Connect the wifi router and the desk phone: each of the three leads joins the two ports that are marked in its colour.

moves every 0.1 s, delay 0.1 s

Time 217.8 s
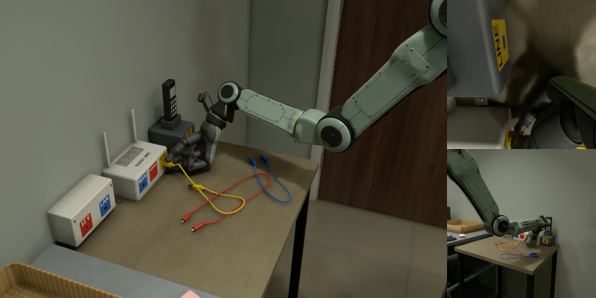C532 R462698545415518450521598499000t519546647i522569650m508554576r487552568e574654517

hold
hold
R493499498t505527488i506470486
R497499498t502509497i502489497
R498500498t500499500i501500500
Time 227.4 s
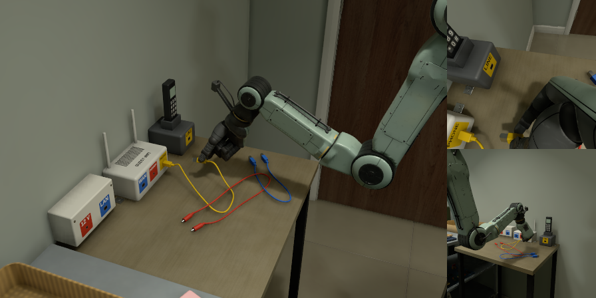C532 R488691542432567472531562572000t519542649i522568651m508554576r487551567e592666495

R504500519484504501500
R503501519483504502500
R503502519483504502500
R503502520484505502500
R503502520484504502500
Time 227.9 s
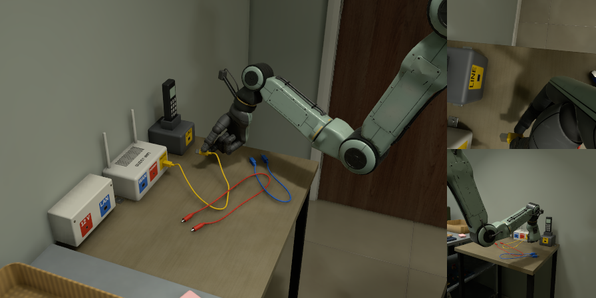C532 R489691552427554458534582546000t518542649i522568650m508554576r487551567e587663506

R503502519484504502500
R502502518484504502500
R502504518483504502500t502513496i502488496
R502504517483504502500t502511497i502489497
R501504517484504502500t501514496i502487496
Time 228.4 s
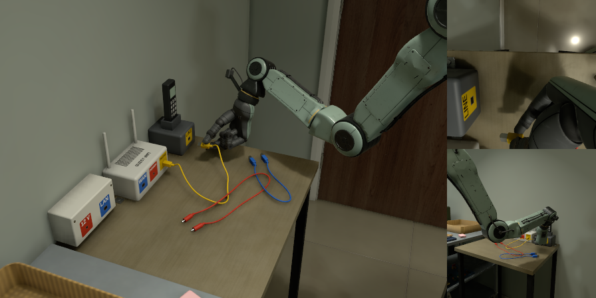C532 R490692561421537451532593518000t518542649i522568650m508554576r487551567e584658518

R501504516485504502500t502515495i503485494
R501505516486504501500t502513496i502487495
R499507519489503501500t502515495i502485494
R497508521493502501500t502513496i501487496
R495509517t502515495i502485495
